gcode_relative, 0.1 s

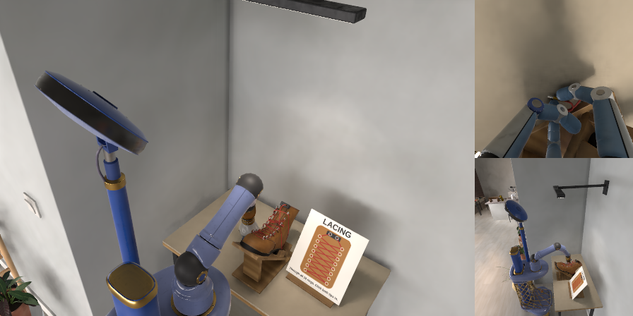R 522 85 800, 3 -10 -99, 42 -90 11, 21, tips 0 27 99, 12 7 132, -12 7 133. Base. Camera -517 -618 2174, 65 50 -57, 62 -79 2

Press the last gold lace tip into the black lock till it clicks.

G91 G1 X0.3 Y-0.7 Z-0.2 A0.0 B0.0 C0.0 S20.2
